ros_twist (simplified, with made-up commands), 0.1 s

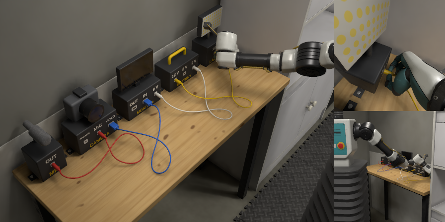R 391 -708 40, 28 -32 -91, -70 -71 3, 0, tips 16 36 106, 19 56 109, 7 45 63, -10 43 56, -22 41 51. Base. Camera 703 633 1018, -5 -72 -69, -100 6 1

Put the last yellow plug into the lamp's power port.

twist: {linear: {x: 0.004, y: 0.009, z: 0.002}, angular: {x: 0.00, y: 0.00, z: 0.00}}
gripper: {position: 0.000}
thumb: {thumb_x: -0.006, thumb_y: -0.021, thumb_z: 0.011}
index: {index_x: -0.008, index_y: 0.010, index_z: 0.011}
middle: {middle_x: 0.000, middle_y: 0.000, middle_z: 0.000}
ring: {ring_x: 0.000, ring_y: 0.000, ring_z: 0.000}
little: {little_x: 0.000, little_y: 0.000, little_z: 0.000}
cmd_vel: {linear: {x: 0.000, y: 0.000}, angular: {z: 0.00}}
